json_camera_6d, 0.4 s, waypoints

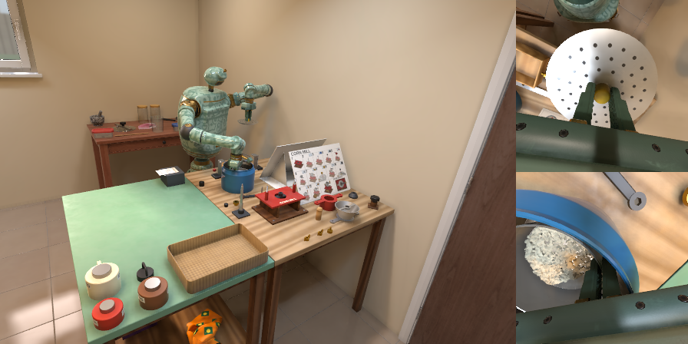R -129 37 1685, -7 92 39, -21 37 -90, 4. L -72 -383 2122, -7 92 39, 64 -26 72, 21. Base. Camera 782, 6 -92 -39
{"right": {"position": [-0.129, 0.037, 1.685], "rotation": [0.975, 0.145, -0.169, -0.212, 0.372, -0.904], "gripper": 0.004}, "left": {"position": [-0.072, -0.383, 2.122], "rotation": [-0.767, -0.296, 0.570, 0.639, -0.261, 0.724], "gripper": 0.021}, "base": [0.000, 0.000, 0.000]}

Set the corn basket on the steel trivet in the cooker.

{"right": {"position": [-0.130, 0.041, 1.687], "rotation": [0.975, 0.145, -0.168, -0.211, 0.371, -0.904], "gripper": 0.000}, "left": {"position": [-0.072, -0.383, 2.122], "rotation": [-0.767, -0.296, 0.570, 0.639, -0.261, 0.724], "gripper": 0.000}, "base": [0.000, 0.000, 0.000]}
